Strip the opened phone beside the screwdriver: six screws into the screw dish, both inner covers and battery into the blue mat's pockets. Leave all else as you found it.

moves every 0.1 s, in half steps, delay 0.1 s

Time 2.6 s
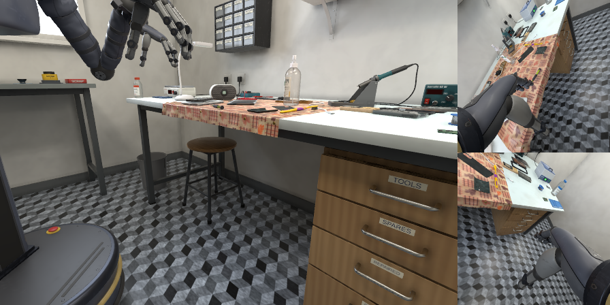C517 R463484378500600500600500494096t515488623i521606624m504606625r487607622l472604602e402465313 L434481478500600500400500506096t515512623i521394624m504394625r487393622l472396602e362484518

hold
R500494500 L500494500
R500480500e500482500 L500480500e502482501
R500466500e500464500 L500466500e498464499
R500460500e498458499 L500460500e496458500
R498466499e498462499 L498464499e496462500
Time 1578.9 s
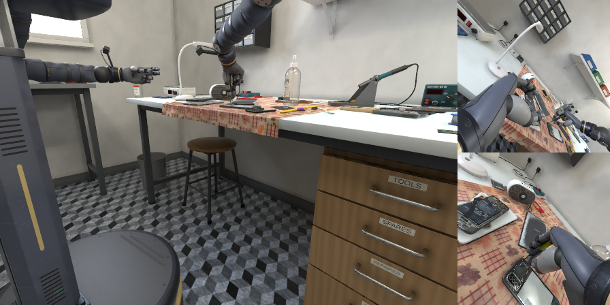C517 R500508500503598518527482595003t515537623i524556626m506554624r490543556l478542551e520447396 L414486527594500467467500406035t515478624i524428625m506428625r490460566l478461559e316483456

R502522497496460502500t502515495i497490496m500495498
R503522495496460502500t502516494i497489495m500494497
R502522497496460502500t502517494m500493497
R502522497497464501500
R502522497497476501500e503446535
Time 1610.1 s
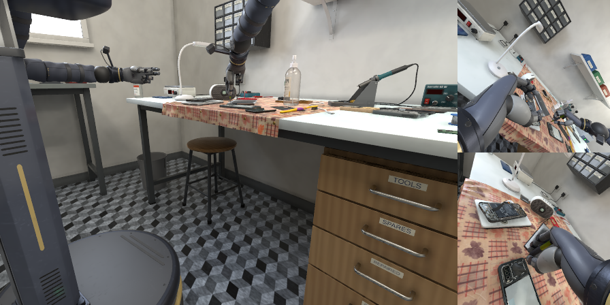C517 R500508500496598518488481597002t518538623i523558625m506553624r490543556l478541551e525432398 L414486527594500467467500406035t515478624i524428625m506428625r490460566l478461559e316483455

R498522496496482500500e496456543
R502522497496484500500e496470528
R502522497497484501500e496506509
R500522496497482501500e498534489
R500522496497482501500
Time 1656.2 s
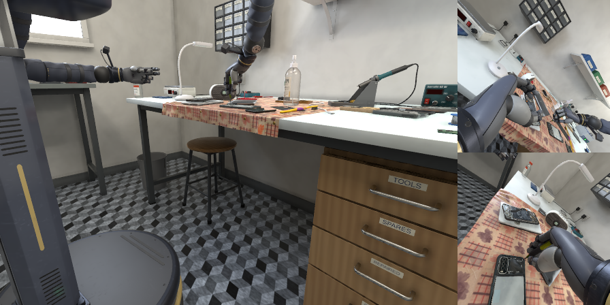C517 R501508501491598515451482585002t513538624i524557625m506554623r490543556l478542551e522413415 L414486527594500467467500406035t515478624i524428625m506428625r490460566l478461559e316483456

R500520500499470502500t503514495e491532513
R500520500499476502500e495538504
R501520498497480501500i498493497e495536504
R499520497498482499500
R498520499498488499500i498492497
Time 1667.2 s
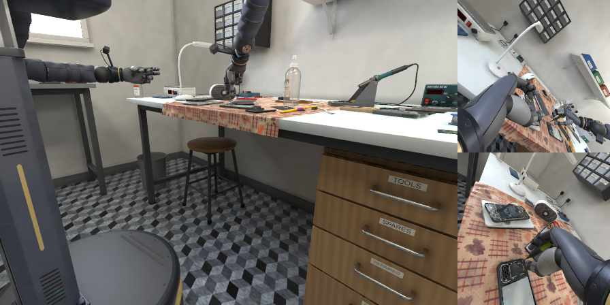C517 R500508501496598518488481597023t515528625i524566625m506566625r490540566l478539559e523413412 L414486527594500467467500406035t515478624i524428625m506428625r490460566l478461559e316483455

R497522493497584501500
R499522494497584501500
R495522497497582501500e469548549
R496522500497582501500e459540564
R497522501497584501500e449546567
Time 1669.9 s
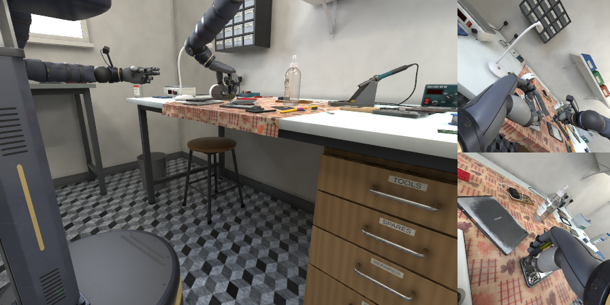C517 R499508502518598505597482513004t515538624i523558625m506556625r490540563l479540557e505433434 L414486527594500467467500406035t515478624i524428625m506428625r490460566l478461559e316483455

R504520498497484501500l500500498
R502520497499480502500r500500497l500500498
R502520497499474502500l500501498
R502520497499470502500
R502520497497466501500r500501498l500501498e519492479
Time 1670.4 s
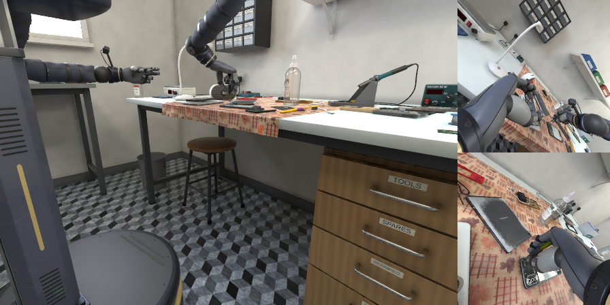C517 R499508501517598507594482529004t515538624i523557625m507555624r490540559l479540554e509431431 L414486527594500467467500406035t515478624i524428625m506428625r490460566l478461559e316483455

R502520497497462501500e521488475
R503520495499460502500e523490472
R503520495499458502500r499501499l500501499e525488469
R503520495499456502500e524490466
R502520497499456502500e522492466
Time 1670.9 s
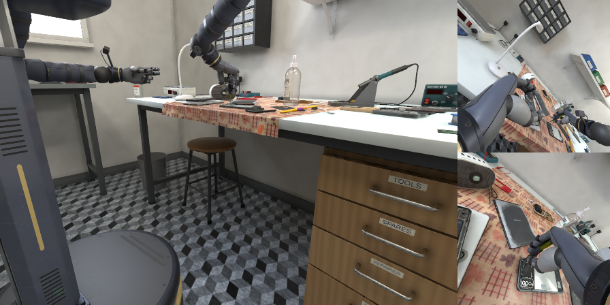C517 R499508501514598512578481560004t515538624i523557625m507555624r490541557l478541552e515426424 L414486527594500467467500406035t515478624i524428625m506428625r490460566l478461559e316483455

R502520497499458502500i499491497r500501499e519490470
R502520497497458501500e517488473
R502520497497456501500e516492472
R502520497498456503500e515494469
R502520497498456503500e511490479
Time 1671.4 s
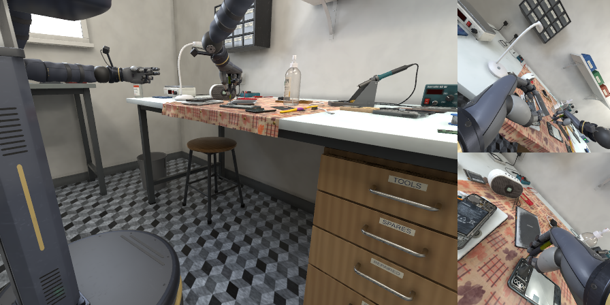C517 R500508501509598516548481586003t515538624i524557625m507555624r490542556l478542551e521421416 L414486527594500467467500406035t515478624i524428625m506428625r490460566l478461559e316483455

R502520497499456502500
R502520497499458502500
R502520497497458501500
R502520497497456501500
R502520497499456502500
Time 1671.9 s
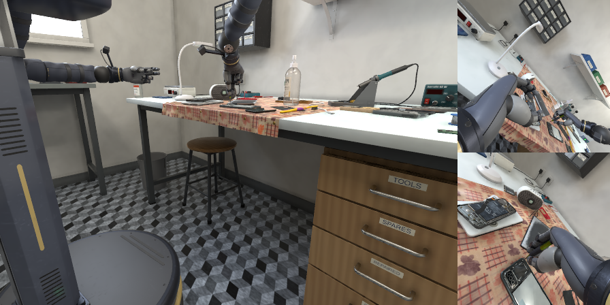C517 R500508501502598518511482598003t515538624i524557625m507555624r490542556l478542551e524416411 L414486527594500467467500406035t515478624i524428625m506428625r490460566l478461559e316483455

R501520498499456502500
R501520498497456501500
R501520498497458501500
R501520498497458501500t502518493i498492497m499493497r500501499
R501520498497458501500
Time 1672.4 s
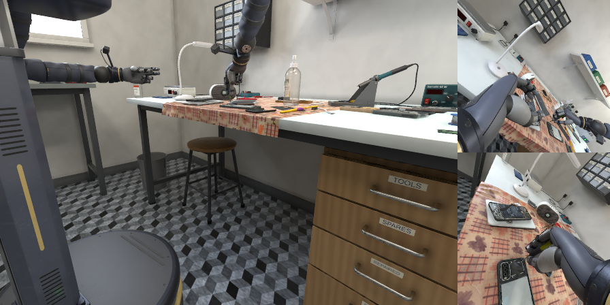C517 R500508501495598517472482594003t515538624i524557625m507555624r490542556l478542551e523413412 L414486527594500467467500406035t515478624i524428625m506428625r490460566l478461559e316483455

R501520498499460502500
R501520498499464502500
R501520498497468501500e491528513
R501520498497472501500t502517494e494536510
R501520498497476501500
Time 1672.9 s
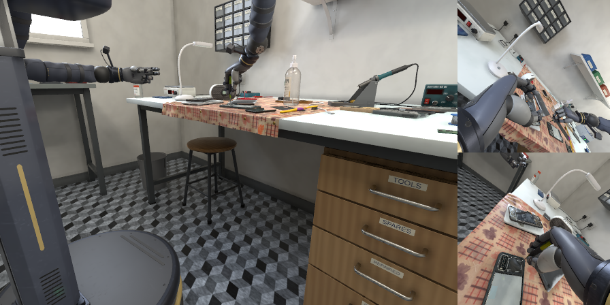C517 R501508501489598514441482579003t515538624i524557625m506555624r490543556l478542551e521415417 L414486527594500467467500406035t515478624i524428625m506428625r490460566l478461559e316483455

R499520497497482501500
R499520497498486499500i498493497m500494497
hold
hold
hold
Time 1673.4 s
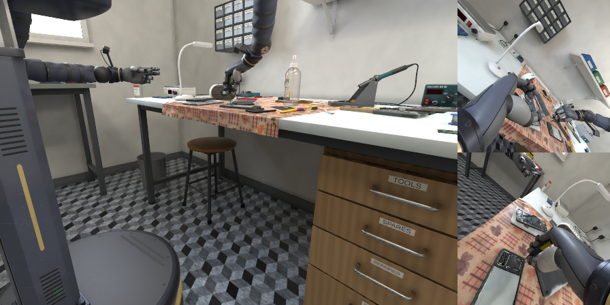C517 R501508501487598512430482569004t515537624i524557625m507555624r490543556l478542551e520418419 L414486527594500467467500406035t515478624i524428625m506428625r490460566l478461559e316483455

Rt501508498i499496499m499497499
Rt500499500i500499500m500499500
R499520497497498501500t500499500i500501500m500501500
Rt500498500i500503500m501503500
Rt500497500i500504500m500504500
Rt500493500i500508500m500509500r500499502l500499501
Rt500493500i500505500m500509500r500496503l500500503
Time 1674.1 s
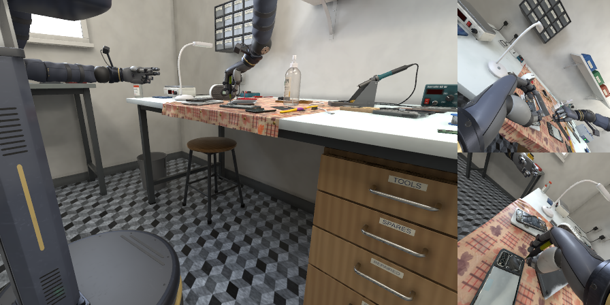C517 R501508501487598512430482569010t515534625i524560625m507558625r490543556l478542551e519418419 L414486527594500467467500406035t515478624i524428625m506428625r490460566l478461559e316483455

Rt500495500m500506500r500498506l500499503
Ri500501500r500499504l501498506
Rr500500503
R500522496500510500500r500501504l500500503
R500522496500528500500l500500502
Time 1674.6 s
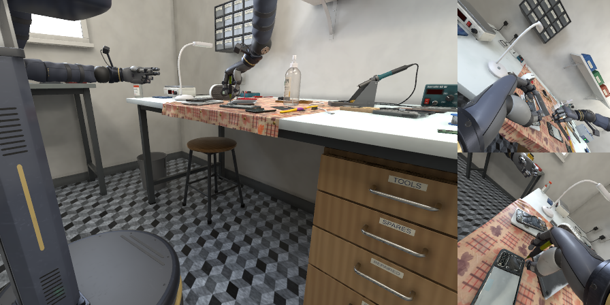C517 R501508501487598512430482569023t515528625i524565625m507566625r490540561l479539557e519418419 L414486527594500467467500406035t515478624i524428625m506428625r490460566l478461559e316483455

R500520496498548499500r500500502
R497522493497568501500r500500502
R496522495497580501500
R496520495498582499500r500500501l501500501
R496520495498582499500
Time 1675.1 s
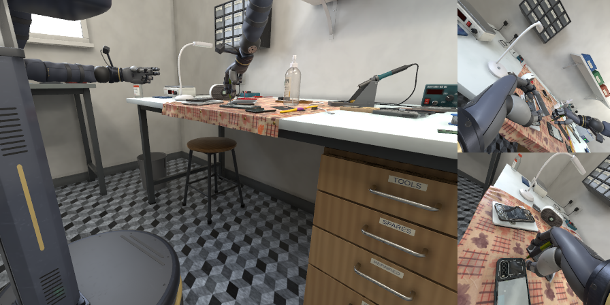C517 R500508501494598517473481594023t515528625i524566625m507566625r490541565l478539559e523414412 L414486527594500467467500406035t515478624i524428625m506428625r490460566l478461559e316483455

R496520495499582502500e496546502
R496522495497584501500e492564505
R499522494497584501500e480562528
R496522495497582501500e469550549
R496522500497582501500e458548561
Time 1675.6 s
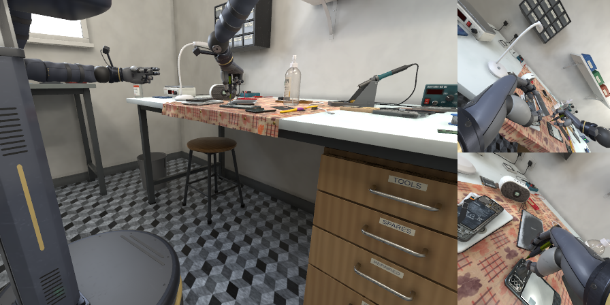C517 R500508501507598517547481586023t515528625i524566625m507566625r490541566l479539560e522422414 L414486527594500467467500406035t515478624i524428625m506428625r490460566l478461559e316483455

R497522501497584501500e451546566
R497522501497584501500e443546566
R496522500496574502500e444544557
R497522498496560502500e453536543
R499520497497540501500
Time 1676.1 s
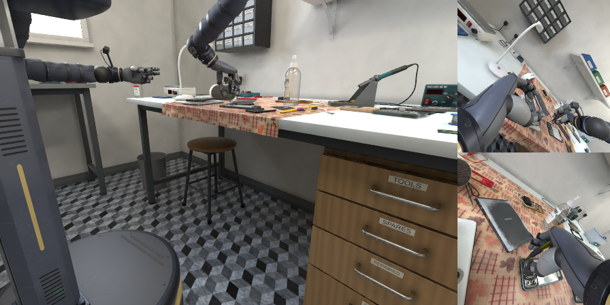C517 R499508502517598508594482530023t515528625i524566625m507566625r490541566l479539560e509432430 L414486527594500467467500406035t515478624i524428625m506428625r490460566l478461559e316483455

hold
R502522497497504501500
hold
hold
hold
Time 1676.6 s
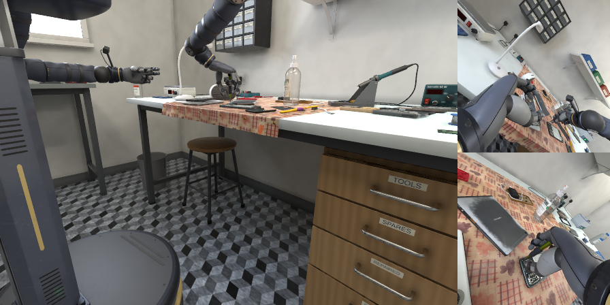C517 R499508501518598505597481513023t515528625i524566625m507566625r490541566l479539560e505434433 L414486527594500467467500406035t515478624i524428625m506428625r490460566l478461559e316483455

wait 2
Rt500506500i500495500m500496500
hold
Ri500495500m500496500
Rt500505500i500495500m500496500
Rt500505500i500495500m500496500
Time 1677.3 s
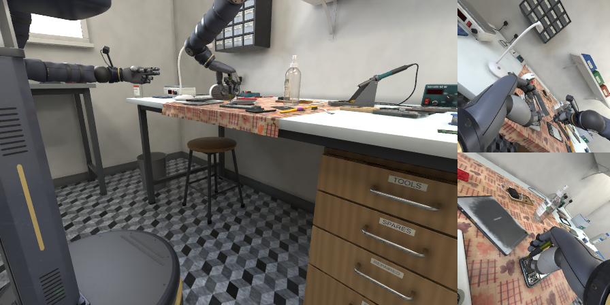C517 R499508502518598505597481513013t515533625i524561625m507562625r490541566l479539560e505435433 L414486527594500467467500406035t515478624i524428625m506428625r490460566l478461559e316483455

Ri500496500m500496500
Rt500500499i500499500m500496501
Rt501508497i499496498m500498499r500500499l500500499
Rt502515495i498493497m499496497r500500497l500500497
Rt502520492i498490496m499494495
R502520497496498502500m499494497r500500497
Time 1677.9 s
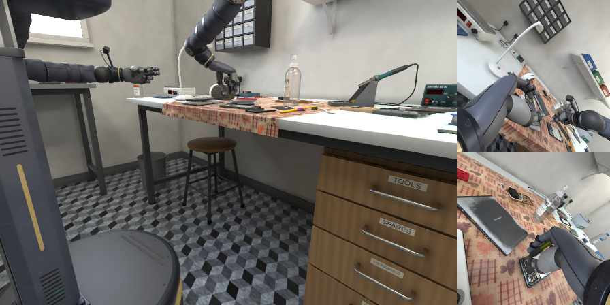C517 R499508502518598505597481513005t515537624i524557625m506557624r490541565l479540559e505435433 L414486527594500467467500406035t515478624i524428625m506428625r490460566l478461559e316483455

R502520497496492502500t502519493r500500497l501500498
R502520497499486502500l501501498
R503520495499482502500r500500497l501501498
R505520496497478501500r500500497l500500498
R505520496497474501500
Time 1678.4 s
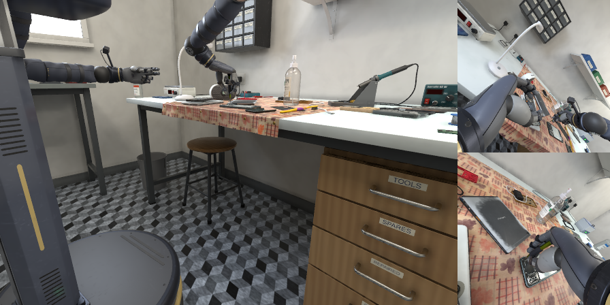C517 R499508501517598506596482522002t514539624i524557625m505555623r490541561l479540555e507434431 L414486527594500467467500406035t515478624i524428625m506428625r490460566l478461559e316483455

R503520495499468502500r500501497l500500498e521490478
R503520495499464502500
R505520496497460501500
R505520496497458501500r499501499l500501499
R505520496499458502500
